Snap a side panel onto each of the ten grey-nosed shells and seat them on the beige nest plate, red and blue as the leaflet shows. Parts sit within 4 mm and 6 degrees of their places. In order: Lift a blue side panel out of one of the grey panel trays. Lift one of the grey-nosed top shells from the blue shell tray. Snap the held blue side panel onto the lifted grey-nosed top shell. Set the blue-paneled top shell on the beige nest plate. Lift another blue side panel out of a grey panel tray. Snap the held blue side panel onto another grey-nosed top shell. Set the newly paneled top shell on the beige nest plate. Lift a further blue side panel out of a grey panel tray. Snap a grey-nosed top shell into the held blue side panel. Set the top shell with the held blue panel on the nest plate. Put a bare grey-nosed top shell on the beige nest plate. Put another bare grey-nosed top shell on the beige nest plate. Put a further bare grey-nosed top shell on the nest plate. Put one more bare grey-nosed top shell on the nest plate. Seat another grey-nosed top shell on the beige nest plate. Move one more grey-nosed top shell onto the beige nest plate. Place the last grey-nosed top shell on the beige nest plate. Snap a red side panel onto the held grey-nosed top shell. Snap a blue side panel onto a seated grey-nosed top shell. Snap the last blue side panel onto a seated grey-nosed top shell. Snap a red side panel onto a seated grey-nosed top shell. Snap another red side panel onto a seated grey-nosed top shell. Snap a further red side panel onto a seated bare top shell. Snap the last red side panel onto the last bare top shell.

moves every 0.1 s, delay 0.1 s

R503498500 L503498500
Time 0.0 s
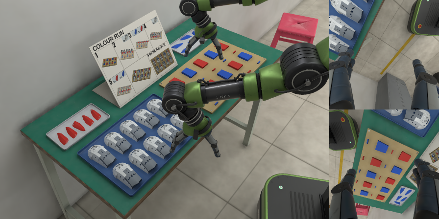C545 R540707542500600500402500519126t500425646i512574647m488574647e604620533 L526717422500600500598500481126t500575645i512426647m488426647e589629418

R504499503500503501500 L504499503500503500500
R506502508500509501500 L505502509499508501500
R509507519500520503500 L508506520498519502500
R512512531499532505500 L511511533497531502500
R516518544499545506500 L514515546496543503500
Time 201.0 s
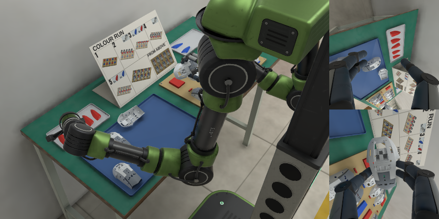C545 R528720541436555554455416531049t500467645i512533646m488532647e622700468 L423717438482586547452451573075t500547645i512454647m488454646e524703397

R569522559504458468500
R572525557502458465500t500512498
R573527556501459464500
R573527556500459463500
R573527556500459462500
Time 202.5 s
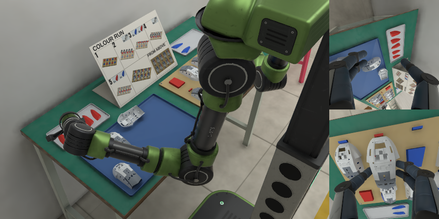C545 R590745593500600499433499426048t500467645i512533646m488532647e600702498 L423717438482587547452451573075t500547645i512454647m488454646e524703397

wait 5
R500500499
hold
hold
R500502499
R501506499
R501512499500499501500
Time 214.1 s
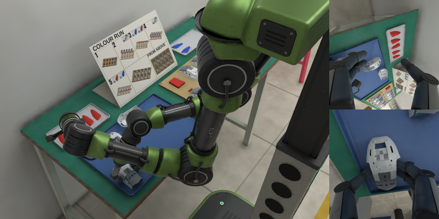C545 R466759426500600501571500571048t500468644i512533646m488533647e559691467 L423718438482587547452451573075t500547645i512454647m488454646e524703397

R502476501m500485497
R503465507502497500500t500516496i500485497m500486497
R506458515507494500500t500516496i500486497m500487497
R511457530513487500500t500515497i500487498m500488498
R516462546520481500500
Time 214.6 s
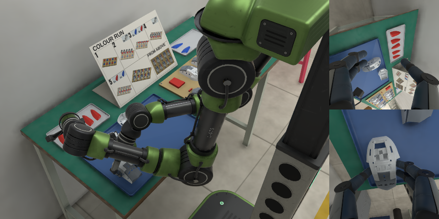C545 R467748429500600504568497573049t500467645i512533647m488533647e561692468 L423717438482587547452451573075t500547645i512454647m488454646e524703397

R521468561527474500500t500514497
R524474571532470499500i500487497
R526477577534467499500t500513497i500488497
R527479580536466499500m500489498
R528480581536466499500
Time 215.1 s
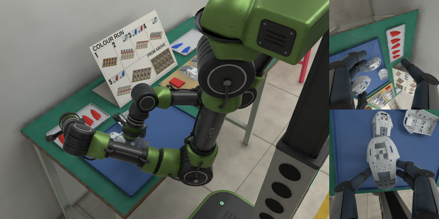C545 R474736454490592538539468587049t500467645i512533647m488533647e569696473 L423718438482587547452451573075t500547645i512454647m488454646e524703397

R529480582537466499500
R529481583537466499500
R530481583537466499500
R530481583537465499500
R530481583536465499500
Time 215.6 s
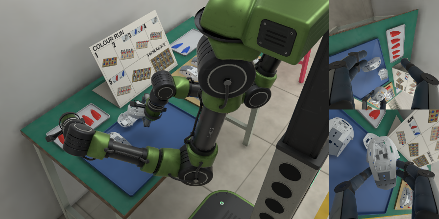C545 R483729487465566566502429571049t500467645i512533646m488533647e587702480 L423717438482586547452451573075t500547645i512454647m488454646e524703397

R533484581534465498500
R539488578530464495500
R547494573524463489500
R557501566517463482500
R565508559511463476500
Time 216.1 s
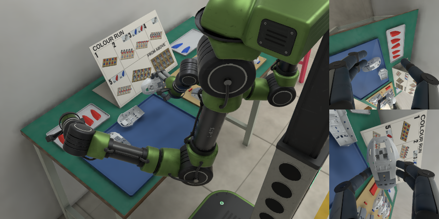C545 R495723518435543563472410532049t500467645i512533646m488533647e613703482 L423717438482586547452451573075t500547645i512454647m488454646e524703397

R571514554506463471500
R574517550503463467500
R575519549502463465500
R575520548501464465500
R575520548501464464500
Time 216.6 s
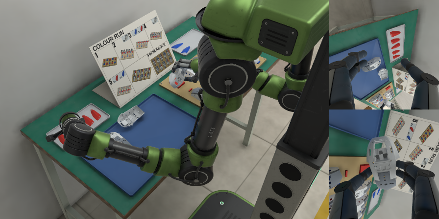C545 R521729539432566532431428499049t500467645i512533646m488533647e615702474 L423717438482587547452451573075t500547645i512454647m488454646e524703397

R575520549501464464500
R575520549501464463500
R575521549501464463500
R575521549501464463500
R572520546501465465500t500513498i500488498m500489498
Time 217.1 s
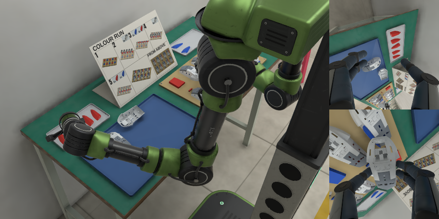C545 R549738558460591507416466459036t500474644i512527645m488527646e605703480 L423717438482587547452451573075t500547645i512454647m488454646e524703397

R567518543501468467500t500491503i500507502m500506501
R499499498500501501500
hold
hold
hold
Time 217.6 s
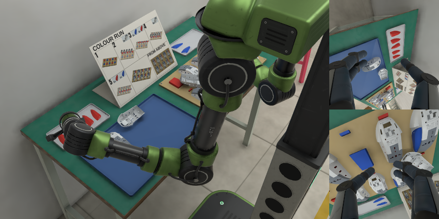C545 R559740564474596502419479445044t500469646i512530646m488530646e604703481 L423717438482587547452451573075t500547645i512454647m488454646e524703397

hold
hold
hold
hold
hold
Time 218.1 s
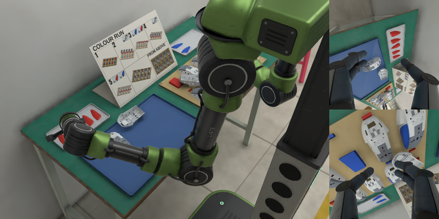C545 R557740563471596503418477447046t500468646i512531647m488531646e604703481 L423717438482587547452451573075t500547645i512454647m488454646e524703397

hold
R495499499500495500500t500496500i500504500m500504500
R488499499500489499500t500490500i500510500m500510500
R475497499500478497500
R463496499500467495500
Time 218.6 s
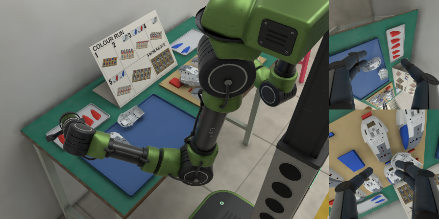C545 R555740563472596501422477442057t500462646i512537647m488536646e603703483 L423717438482587547452451573075t500547645i512454647m488454646e524703397

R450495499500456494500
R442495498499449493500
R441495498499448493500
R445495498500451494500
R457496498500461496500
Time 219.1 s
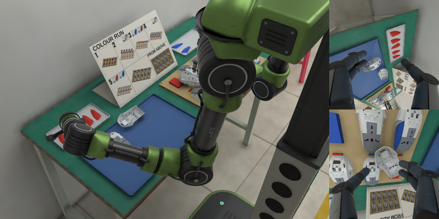C545 R536738561485598486466482408065t500458646i512541646m488540646e594702492 L423717438482587547452451573075t500547645i512454647m488454646e524703397

R469497498500472498500
R483497499500484499500
R492498499
hold
hold
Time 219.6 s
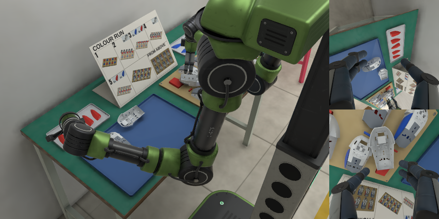C545 R526737561493598483496482402065t500458646i512541646m488540646e590701496 L423717438482587547452451573075t500547645i512454647m488454646e524703397

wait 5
R501500499
hold
hold
R500505497501499500500
R500513496501499501500
R500523494501499501500
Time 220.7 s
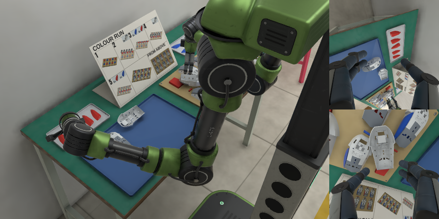C545 R525739560493598483497483402065t500458646i512541646m488540646e590701495 L423717438482587547452451573075t500547645i512454647m488454646e524703397

R499530493501499502500
R499530494
R499527495501499501500
R499520496
R499514497
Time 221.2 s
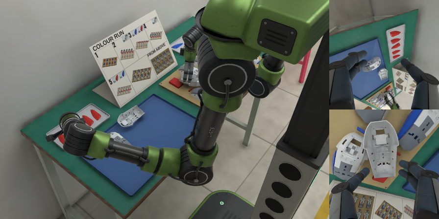C545 R525750558492598484498484401065t500458646i512541646m488540646e593702492 L423717438482587547452451573075t500547645i512454647m488454646e524703397

hold
hold
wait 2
Rt500504500i500496500m500496500
Rt500507500i500493500m500494500
Rt500508499m500493500
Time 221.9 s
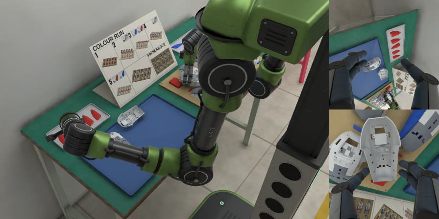C545 R525752558492598484498484401062t500460646i512539647m488539646e593702492 L423717438482587547452451573075t500547645i512454647m488454646e524703397

Rt500502500i500497500m500497500
Rt500505500i500495500m500495500
Ri500495500m500495500
Rt500502500i500498500m500499500
Rt500514496i500489498m500490498
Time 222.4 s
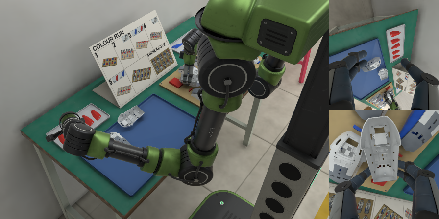C545 R525752558492598484498484401050t500466646i512534647m488533646e593702492 L423717438482587547452451573075t500547645i512454647m488454646e524703397

Rt500526491i500480495m500481495
Rt500530489i500476493m500477494
R501498500t500526491i500477494m500479494
R502495500t500525492i500476494m500478494
R502491501t500524493i500477494m500478495
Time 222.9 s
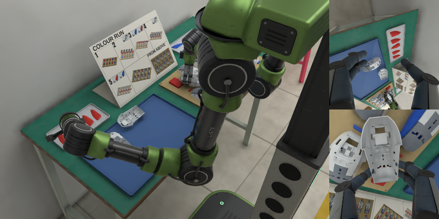C545 R525751558492598484498484401046t500469644i512533646m488532646e593702492 L423717438482587547452451573075t500547645i512454647m488454646e524703397

R502482501t500523493m500479495
R502474501i500478494
R502465501t500522494
R502462501i500479495m500480496
R501466500
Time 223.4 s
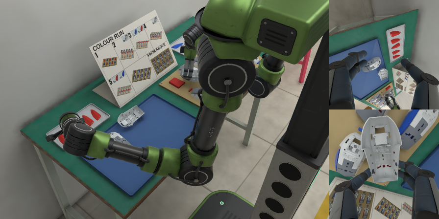C545 R525742558491598485498484401046t500469644i512533646m488532646e592702493 L423717438482587547452451573075t500547645i512454647m488454646e524703397

R501473500500500500500m500481496
R501483499
hold
Rt500521494i500480495m500482495
hold
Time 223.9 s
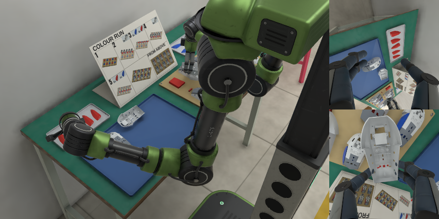C545 R525735558491598485498484401046t500469644i512533646m488532646e591702494 L423717438482587547452451573075t500547645i512454647m488454646e524703397

hold
R497499497498500501500 L505500502503503500500t500499500i500501500m500501500
R493498494496500502500 L509500506506506501500
R486497487491500504500 L518502512511512501500
R479496481486500506500 L526503518517517502500
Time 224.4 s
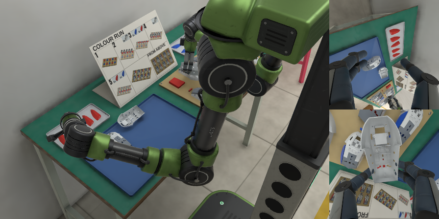C545 R523734557490598481498481402046t500469644i512533646m488532646e590701495 L425718440484584552457447573074t500546645i512455647m488455646e525703397

R471494475481500508500 L534504525523523503500
R466494470478500510500 L540504530528528503500
R463493468476500510500 L544504533531530503500
R462493466475501511500 L545505534533531503500
R461493466475501511500 L546505535533532504500
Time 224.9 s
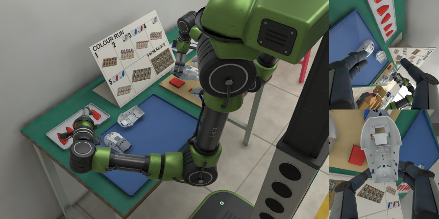C545 R510732545479587455502454411046t500469644i512533646m488532646e584700500 L440719452505561579484422560074t500546646i512455647m488455646e527703397

R461493466475501511500 L545505536532531504500
R461493466475500511500 L542506537528528503500
R460493465475500511500 L538507538524523502500
R460494465475500511500 L532508536517517501500
R460494465475500511500 L526507533511511501500
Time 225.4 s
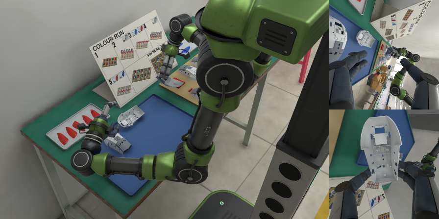C545 R494729531469563429510428431046t500469644i512533646m488532646e579697503 L456721467533530589504405530074t500546646i512455647m488455646e520702399

R461494465475501511500 L518506525
R461494465475501511500 L512504518
R461494465475501511500 L507502510501501500500
R461495464475501511500 L504501505
R460495464475501511500
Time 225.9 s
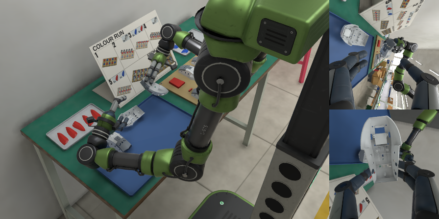C545 R479727516462532413521411459046t500469644i512533646m488532646e573695506 L461723475537526589506403525074t500546646i512455647m488455646e519702400

R460495464475501511500
R460495464475501511500
R461495464475501511500
R463495466477501510500
R467496470479501509500
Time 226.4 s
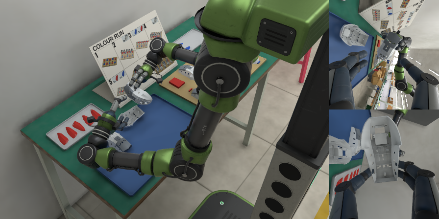C545 R463724502460495408533406490046t500469644i512533646m488532646e563691507 L461723475537526589506403525074t500546646i512455647m488455646e519702400

R474497476484501507500
R482498483489501505500
R490499490
R496499495497501501500
Rt500520495
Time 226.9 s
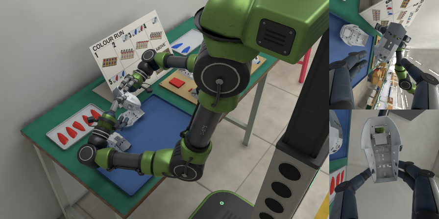C545 R456723495460479411539408504046t500469644i512533646m488532646e556686508 L461723475537526589506403525074t500546646i512455647m488455646e519702400

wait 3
Ri500481496
hold
hold
Rm500483496 L503501505501501499500
L505503511503502498500
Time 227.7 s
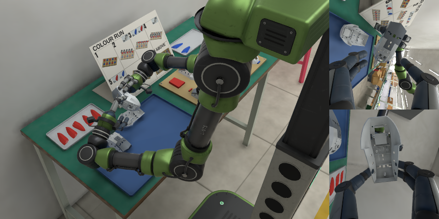C545 R456723495460478411539408505046t500468645i512533646m488531646e556686508 L461723475538526589506403525074t500546646i512455647m488455646e519702401

L508506519504503498500
R501499500 L510507524505503498500
L511507523
L510505520502501499500
L508503514
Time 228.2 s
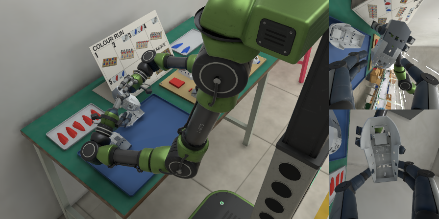C545 R455723495460478411539408505046t500468645i512533646m488531646e556686508 L464726483541520589504402520074t500546646i512455647m488455646e516701403

L506501509
hold
hold
hold
hold
Lt500492500i500508500m500509500
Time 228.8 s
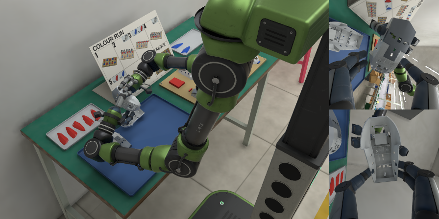C545 R456723495460478411539408505046t500468645i512533646m488531646e556686508 L465726486541520589504402520074t500546646i512455647m488455646e517701403

Lt500497500i500502500m500502500
Lt500486498i500510499m500510499
Lt500495500i500505500m500505500
Lt500495500i500505500m500505500
Lt500491499i500508499m500507499
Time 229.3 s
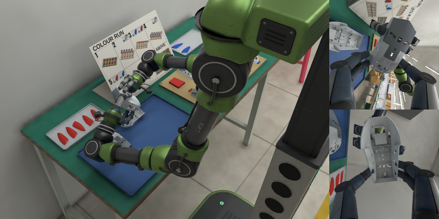C545 R456723495460478411539408505046t500468645i512533646m488531646e556686508 L465726485541520589504402520060t500538645i512461647m488462646e517701403

Lt500477495i500517497m500516497
Lt500467489i500526494m500525494
Li500526494m500525494
Lt500468489i500528493m500527494
Lt500470490i500527494m500526494
Lt500470491m500525495
hold
Lt500471492i500526495m500524495
Lt500472492i500525495
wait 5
Rt500510498i500491498m500491498
Rt500501500i500499500m500499500
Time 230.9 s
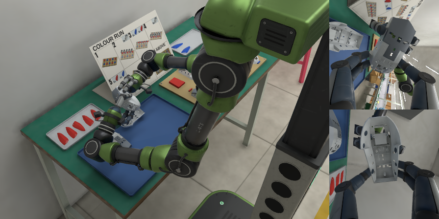C545 R455723495460479411539408505047t500468645i512533646m488531646e556686508 L465726486541520589505402520056t500535645i512462647m488463646e517701403

Rt500499500i500501500m500502500
Rt500498500i500503500m500503500
Rt500497500i500504500m500504500
Rt500494500i500507500m500506500
Rt500493500i500505500m500506500
Rt500495500
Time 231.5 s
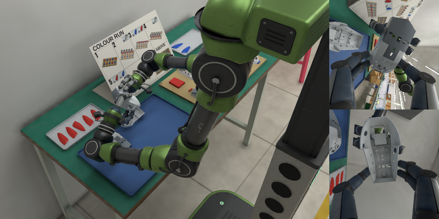C545 R456723495460478411539408505061t500460645i512539646m488538646e556686508 L465726485541520589504402520055t500535645i512462647m488463646e517701403

Rt500498500 Lt500473493i500524495m500523496
hold
hold
hold
Lt500475493i500523495m500521495
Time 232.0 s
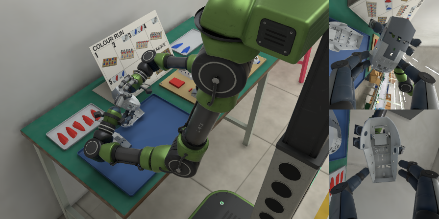C545 R456723495460478411539408505064t500458645i512540646m488540646e556686508 L465726486541520589504402520055t500535645i512462646m488463647e517701403

R502499501
R504500505
R507502511
R510504517
R512505523
R512505523
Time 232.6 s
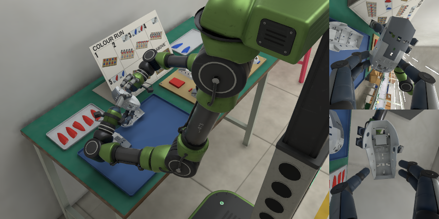C545 R458724500460478411539408505064t500458645i512540646m488540646e556685510 L465726485541520589504402520055t500535644i512462646m488463647e517701403

R510503519
R508502513
hold
hold
hold
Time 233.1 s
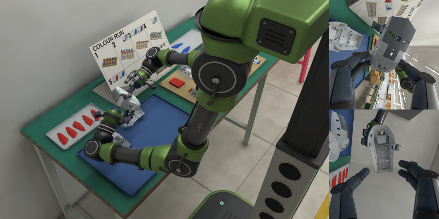C545 R460725505460478411539408505064t500458645i512540646m488540646e555684514 L465726486541520589504402520055t500535644i512462646m488463647e517701403

hold
R501500498498502497500 L495499498500500501500
R501501496496505492500 L488499496500499502500
R502502491492510484500 L474499494501499505500
R502503486488515476500 L463498492501498507500
R502504482483520468500 L452493495501498507500
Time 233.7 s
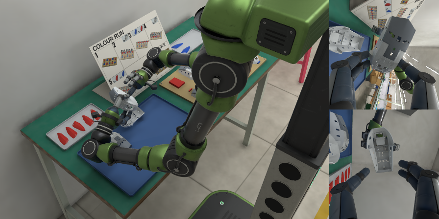C545 R460726504452479415530405507064t500458645i512540646m488540646e561689509 L460726484540521589507402520055t500535644i512462646m488463647e511700405

R501505479480523462500 L447487501
R501506478479526458500 L447478511500499501500
R501506477478527457500 L451470521499500498500
R501505477478527456500 L457466527498501495500
R501505478477527456500 L463466529498502494500t500476494
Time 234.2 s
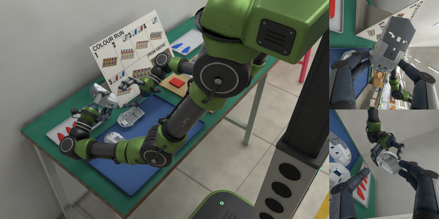C545 R459729496421495439484406529064t500458645i512540646m488540646e577698496 L440720487538521590509402519055t500535644i512462646m488464646e492692410

R500505478478527456500 L472472524498501494500
R499505478478528456500 L480479518
R498504478478528456500 L489487511499500498500
R498505478478528456500
R498505478478527456500
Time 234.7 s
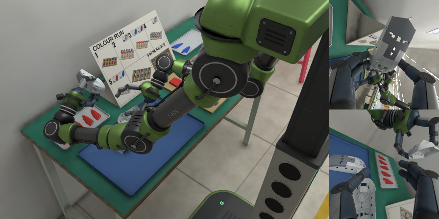C545 R458731488411533467453440565064t500458645i512540646m488540646e581700490 L430711495541521589504402521055t500535645i512462646m488464646e483686415

R497505479478527456500
R497505479479529458500
R496506478480532460500
R496508477482536463500
R495510477485540465500
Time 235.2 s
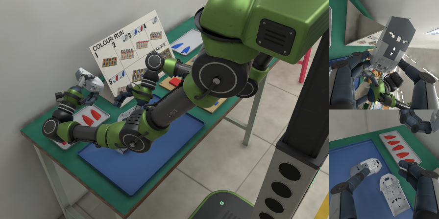C545 R457735481433572484464487592064t500458645i512540646m488540646e572697489 L430711495541521589503402521055t500535645i512462646m488464646e483686415

R494510477488543467500
R493511476489545468500
R492512476490546469500
R492512477491546470500
R493511479492543472500
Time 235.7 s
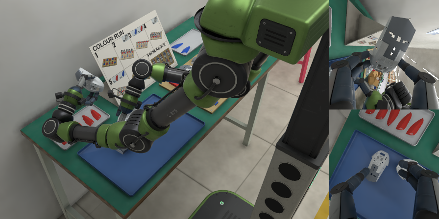C545 R454740472468595501521506598064t500458645i512540646m488540646e561693484 L430711495541521589503402521055t500535645i512462646m488464646e483686415

R494510481493539475500
R495507485494530481500
R497505489496522486500
hold
R501501497499506496500
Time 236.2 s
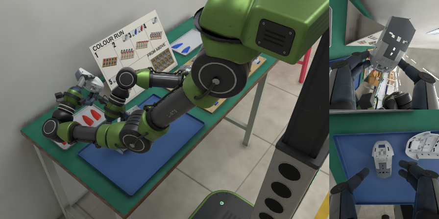C545 R452744466498600501562500579064t500458645i512540646m488540646e551687481 L430711495541521589503402521055t500535645i512462646m488464646e483686415

hold
hold
R501499500
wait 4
R502499501
hold
hold
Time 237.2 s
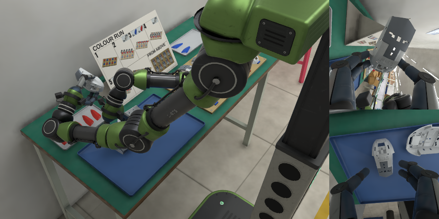C545 R452744465500600501564499577064t500458645i512540646m488540646e551687481 L430711495541521589503402521055t500535645i512462646m488464646e483686415

R502502500
R502506500500501500500
R502513499
R502520499
R502525499
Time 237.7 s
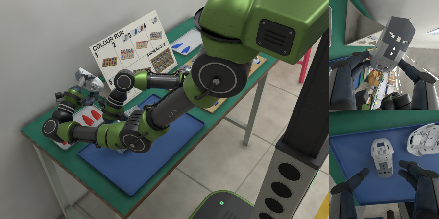C545 R453748465500600501565499576064t500458645i512540646m488540646e551687481 L430711495541521589503402521055t500535645i512462646m488464646e483686415

R502528499
R502525499
R502521499
R502514500
R502509500
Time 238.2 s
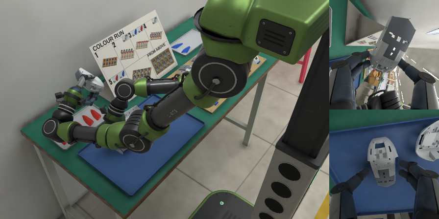C545 R453757465500600501565499576064t500458645i512540646m488540646e550686481 L430711495541521589503402521055t500535645i512462646m488464646e483686415

hold
R501502500499500500500
hold
hold
hold
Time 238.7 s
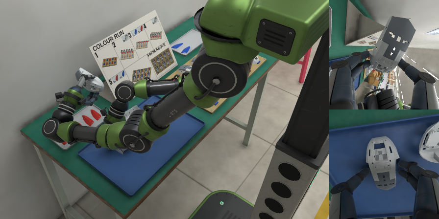C545 R453759465500600500565500576064t500458645i512540646m488540646e549686481 L430711495541521589503402521055t500535645i512462646m488464646e483686415

hold
Rt500505500i500495500m500495500
hold
Rt500505500i500495500
Rt500505500i500495500m500495500
Rt500505500i500495500m500495500
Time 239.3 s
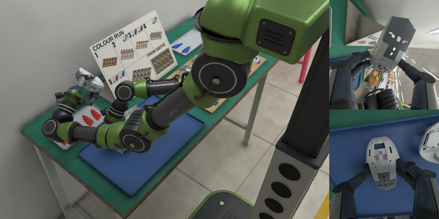C545 R453759465500600500565500576052t500464645i512534646m488534646e549686481 L430711495541521589503402521055t500535645i512462646m488464646e483686415

Rt500501500i500499500m500500501
Rt500512498i500491499m500492499
Rt500524493i500482496m500482496
Rt500531489i500476493m500476493
Rt500527491i500478494m500478494
Rt500525492i500477494
Rt500522494i500479495m500480495
R502498500t500521495i500480496m500481496
R502496500t500520495i500481496m500482496
R502490500t500519495i500482496
